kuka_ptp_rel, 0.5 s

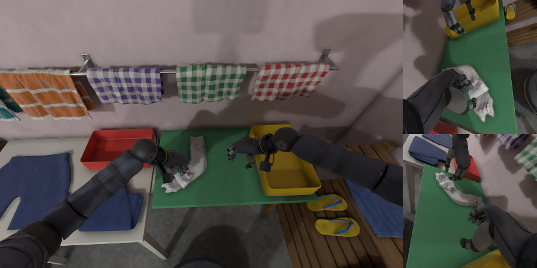R joints 48 50 -72 101 69 -44 -12, 497 -148 922, -1 0 -100, 54 84 0, 47, tips 15 16 125, 21 78 125, 4 78 125, -12 78 122, -28 81 109. L joints 23 29 -43 102 42 -71 -10, 462 96 886, -9 12 -99, -58 80 15, 22, tips 16 -31 123, 21 -67 125, 4 -69 125, -12 -68 122, -27 -70 109. Torso joints 827. Base. Head 0 50. Camera 127 0 1534, 64 0 -77, 0 -100 0

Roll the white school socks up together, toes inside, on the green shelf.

L: PTP_REL {A1 -13.14, A2 9.43, A3 5.59, A4 3.41, A5 8.83, A6 23.16, A7 -11.09}
L: GRIP(23.0)
L: SET_thumb({thumb_x -0.7, thumb_y 3.8, thumb_z 1.6})
L: SET_index({index_x 0.0, index_y 1.4, index_z 0.1})
L: SET_middle({middle_x 0.0, middle_y 1.7, middle_z 0.1})
L: SET_ring({ring_x 0.0, ring_y 1.1, ring_z 0.0})
L: SET_little({little_x 0.0, little_y 1.1, little_z 0.0})
